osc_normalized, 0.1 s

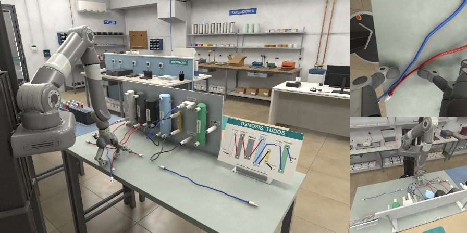R 312 252 5, 9 -3 -100, 85 52 6, 41, tips 0 -33 158, 30 125 157, 0 31 160, -30 125 157. Base. Camera 224 -1013 670, 34 89 -31, 93 -36 -1

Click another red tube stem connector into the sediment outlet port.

[0.000, 0.000, 0.000, 0.000, 0.000, 0.000, 0.52, 0.000, 0.000, 0.000, 0.000, 0.000, 0.000, 0.000, 0.009, 0.002, 0.000, 0.000, 0.000, 0.000, 0.000, 0.000]
